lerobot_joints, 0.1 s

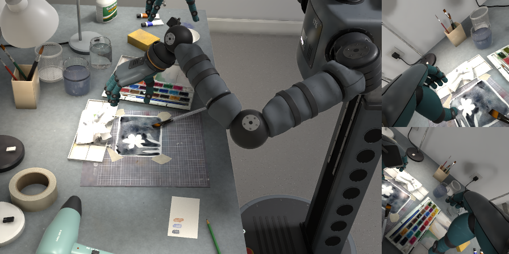R joints 92 53 -65 122 -110 97 -117, 434 -157 255, 0 0 -100, 100 0 0, 96, tips 15 -12 123, 21 106 124, 4 106 125, -13 107 122, -28 104 102. L joints 66 24 -58 94 42 -84 48, 539 40 141, -1 -7 -100, -99 15 0, 57, tips 15 -11 124, 21 -83 125, 4 -83 125, -12 -83 122, -28 -85 109. Torso joints 612. Camera 536 1103 956, -11 -76 -65, -99 7 8
{"right_j1.pos": 91.6, "right_j2.pos": 53.2, "right_j3.pos": -64.9, "right_j4.pos": 122.4, "right_j5.pos": -109.7, "right_j6.pos": 97.0, "right_j7.pos": -116.6, "right_grip.pos": 100, "right_thumb_x.pos": 14.9, "right_thumb_y.pos": -12.0, "right_thumb_z.pos": 123.1, "right_index_x.pos": 21.1, "right_index_y.pos": 105.6, "right_index_z.pos": 124.2, "right_middle_x.pos": 3.9, "right_middle_y.pos": 106.3, "right_middle_z.pos": 125.3, "right_ring_x.pos": -12.5, "right_ring_y.pos": 106.7, "right_ring_z.pos": 121.6, "right_little_x.pos": -28.1, "right_little_y.pos": 104.4, "right_little_z.pos": 102.2, "left_j1.pos": 66.5, "left_j2.pos": 24.3, "left_j3.pos": -58.0, "left_j4.pos": 93.8, "left_j5.pos": 42.4, "left_j6.pos": -84.1, "left_j7.pos": 48.4, "left_grip.pos": 59, "left_thumb_x.pos": 14.9, "left_thumb_y.pos": -10.7, "left_thumb_z.pos": 124.2, "left_index_x.pos": 20.7, "left_index_y.pos": -82.7, "left_index_z.pos": 125.0, "left_middle_x.pos": 4.2, "left_middle_y.pos": -82.8, "left_middle_z.pos": 125.0, "left_ring_x.pos": -12.4, "left_ring_y.pos": -83.3, "left_ring_z.pos": 121.6, "left_little_x.pos": -27.6, "left_little_y.pos": -85.4, "left_little_z.pos": 109.3, "t1.pos": 611.7}

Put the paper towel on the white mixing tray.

{"right_j1.pos": 91.6, "right_j2.pos": 53.2, "right_j3.pos": -65.0, "right_j4.pos": 122.4, "right_j5.pos": -109.7, "right_j6.pos": 97.0, "right_j7.pos": -116.6, "right_grip.pos": 100, "right_thumb_x.pos": 14.9, "right_thumb_y.pos": -12.0, "right_thumb_z.pos": 123.1, "right_index_x.pos": 21.1, "right_index_y.pos": 105.6, "right_index_z.pos": 124.2, "right_middle_x.pos": 3.9, "right_middle_y.pos": 106.3, "right_middle_z.pos": 125.3, "right_ring_x.pos": -12.6, "right_ring_y.pos": 106.7, "right_ring_z.pos": 121.6, "right_little_x.pos": -28.1, "right_little_y.pos": 104.3, "right_little_z.pos": 102.2, "left_j1.pos": 66.3, "left_j2.pos": 24.9, "left_j3.pos": -57.7, "left_j4.pos": 95.2, "left_j5.pos": 42.9, "left_j6.pos": -85.2, "left_j7.pos": 48.8, "left_grip.pos": 60, "left_thumb_x.pos": 14.9, "left_thumb_y.pos": -10.9, "left_thumb_z.pos": 124.1, "left_index_x.pos": 20.7, "left_index_y.pos": -82.9, "left_index_z.pos": 125.0, "left_middle_x.pos": 4.2, "left_middle_y.pos": -83.3, "left_middle_z.pos": 124.9, "left_ring_x.pos": -12.9, "left_ring_y.pos": -83.7, "left_ring_z.pos": 121.6, "left_little_x.pos": -27.6, "left_little_y.pos": -85.1, "left_little_z.pos": 109.4, "t1.pos": 611.7}
